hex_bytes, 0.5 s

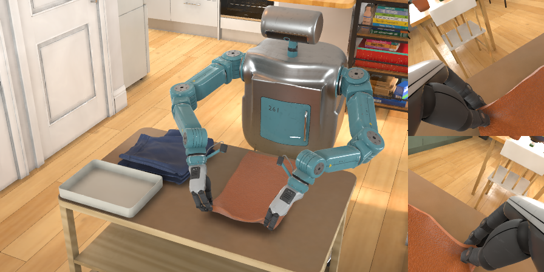R 15 981 1358, 34 94 -6, -34 6 -94, 0, tips 15 38 125, 20 52 125, 4 50 127. L 197 981 1274, -27 94 21, 50 -5 87, 0, tips 14 -39 126, 21 -52 126, 3 -51 126. Base. Camera 1829, 0 47 88, 100 0 0

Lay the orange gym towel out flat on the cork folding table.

79C8BA8B7963726885FFF8008008008008008008008008007A273D8B5678716790FF4800800800800800800800800800800800800
